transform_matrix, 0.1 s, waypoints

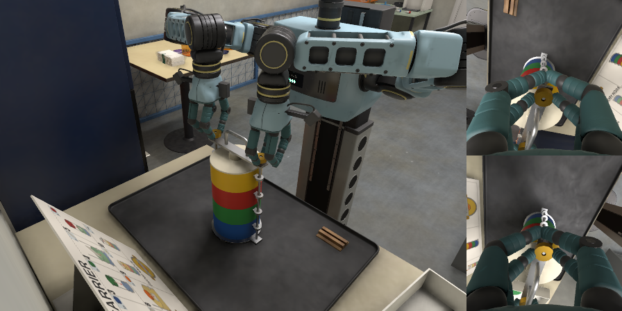R 464 -24 259, 0 0 -100, -96 -28 0, 0, tips 18 -8 126, 19 2 124, -19 17 130, -19 -18 130. L 456 154 258, 0 0 -100, 96 28 0, 0, tips 19 7 126, 19 -3 125, -19 -19 130, -19 17 130. Base. Camera 891 513 629, -57 -61 -55, -73 69 0
right matrix: 0.280 -0.960 0.002 0.464 -0.960 -0.280 0.005 -0.024 -0.004 -0.003 -1.000 0.259; gripper: 0.000; thumb: 0.018 -0.008 0.126; index: 0.019 0.002 0.124; middle: -0.019 0.017 0.130; ring: -0.019 -0.018 0.130
left matrix: -0.279 0.960 -0.001 0.456 0.960 0.279 -0.004 0.154 -0.003 -0.002 -1.000 0.258; gripper: 0.000; thumb: 0.019 0.007 0.126; index: 0.019 -0.003 0.125; middle: -0.019 -0.019 0.130; ring: -0.019 0.017 0.130
base: 0.000 0.000 0.000

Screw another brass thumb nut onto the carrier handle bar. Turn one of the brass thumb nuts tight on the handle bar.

right matrix: -0.606 -0.795 -0.003 0.448 -0.795 0.606 -0.001 -0.021 0.002 0.002 -1.000 0.259; gripper: 0.021; thumb: 0.018 -0.019 0.131; index: 0.019 0.018 0.131; middle: -0.019 0.019 0.131; ring: -0.019 -0.018 0.131
left matrix: 0.607 0.794 0.003 0.471 0.794 -0.607 -0.001 0.152 0.001 0.003 -1.000 0.258; gripper: 0.020; thumb: 0.019 0.018 0.131; index: 0.019 -0.018 0.132; middle: -0.019 -0.018 0.131; ring: -0.019 0.018 0.131
